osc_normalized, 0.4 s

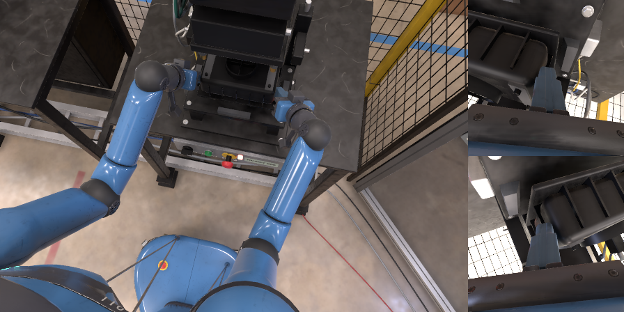R 640 -221 1132, 72 42 -56, -33 91 26, 0. L 640 19 1132, 55 -25 -80, 14 97 -21, 0. Camera 163 -186 1969, 30 6 -95, 20 -98 0

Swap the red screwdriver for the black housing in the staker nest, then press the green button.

[-0.002, 0.001, -0.027, 0.000, 0.000, 0.000, 1.00, -0.005, -0.004, -0.022, 0.000, 0.000, 0.000, 1.00]
